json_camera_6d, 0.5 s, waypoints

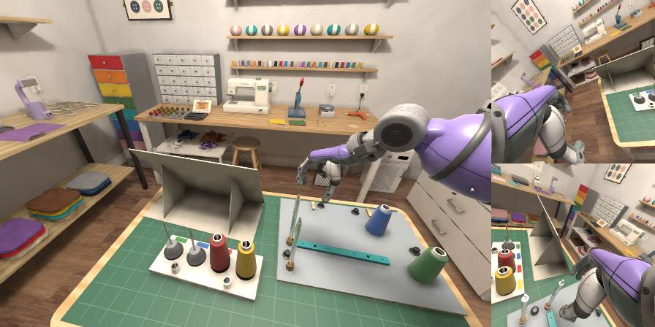R 171 63 490, -15 88 45, -50 -46 73, 60, tips 15 9 124, 24 84 125, 6 84 125, -10 40 66. L -472 25 182, 0 84 54, 20 53 -83, 40, tips 15 -9 116, 15 -84 116, 7 -43 74, -10 -40 66. Base. Camera 559, 0 -84 -54
{"right": {"position": [0.171, 0.063, 0.490], "rotation": [-0.855, 0.117, -0.504, -0.496, -0.463, 0.734], "gripper": 0.060, "thumb": [0.015, 0.009, 0.124], "index": [0.024, 0.084, 0.125], "middle": [0.006, 0.084, 0.125], "ring": [-0.010, 0.040, 0.066]}, "left": {"position": [-0.472, 0.025, 0.182], "rotation": [0.981, -0.108, 0.163, 0.196, 0.527, -0.827], "gripper": 0.040, "thumb": [0.015, -0.009, 0.116], "index": [0.015, -0.084, 0.116], "middle": [0.007, -0.043, 0.074], "ring": [-0.010, -0.040, 0.066]}, "base": [0.000, 0.000, 0.000]}

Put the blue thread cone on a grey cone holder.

{"right": {"position": [0.367, 0.032, 0.528], "rotation": [-0.911, 0.057, -0.408, -0.381, -0.494, 0.782], "gripper": 0.060, "thumb": [0.015, 0.009, 0.124], "index": [0.024, 0.084, 0.125], "middle": [0.006, 0.084, 0.125], "ring": [-0.010, 0.040, 0.065]}, "left": {"position": [-0.472, 0.024, 0.182], "rotation": [0.981, -0.108, 0.163, 0.196, 0.527, -0.827], "gripper": 0.039, "thumb": [0.015, -0.009, 0.115], "index": [0.015, -0.085, 0.116], "middle": [0.007, -0.043, 0.074], "ring": [-0.010, -0.040, 0.065]}, "base": [0.000, 0.000, 0.000]}
